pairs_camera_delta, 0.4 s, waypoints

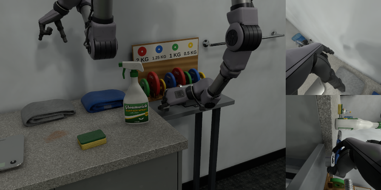R 106 52 1220, -44 31 84, -88 6 -48, 25, tips 14 21 124, 23 76 125, 5 44 63, -12 42 56, -28 40 51. L -404 -249 1127, -5 89 46, 100 7 -3, 72, tips 15 12 123, 26 -105 125, 5 -43 74, -11 -40 66, -27 -38 60. Base. Camera 529, -5 -93 -36

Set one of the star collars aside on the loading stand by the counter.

R: position x=-5 y=+12 z=+19 rotation rx=+2.7 ry=-1.3 rz=+3.1 grip=-15 thumb thumb_x=+8 thumb_y=+44 thumb_z=-18 index index_x=-4 index_y=-47 index_z=-22 middle middle_x=+0 middle_y=+0 middle_z=+0 ring ring_x=+0 ring_y=+0 ring_z=+0 little little_x=+0 little_y=-1 little_z=+1 | L: position x=+0 y=+0 z=+0 grip=-1 thumb thumb_x=+0 thumb_y=+0 thumb_z=+0 index index_x=+0 index_y=+0 index_z=+0 middle middle_x=+0 middle_y=+0 middle_z=+0 ring ring_x=+0 ring_y=+1 ring_z=+1 little little_x=+0 little_y=+0 little_z=+0
